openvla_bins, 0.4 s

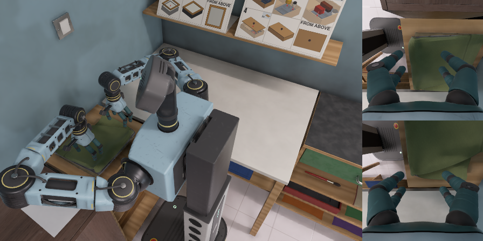R -282 -9 1235, 1 66 75, -87 -36 33, 72, tips 18 -43 131, 19 45 131, -19 45 131, -19 -45 131. L -383 125 1120, 1 66 75, -87 -36 32, 72, tips 19 42 131, 19 -45 131, -19 -45 131, -19 44 131. Base. Camera 1072, -2 -66 -75

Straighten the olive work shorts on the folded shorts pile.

142 149 143 128 128 128 130 128 132 128 128 124 128 128 124 128 128 132 128 139 152 141 128 128 128 130 128 124 128 128 132 128 128 132 128 128 123 128 128 128 128
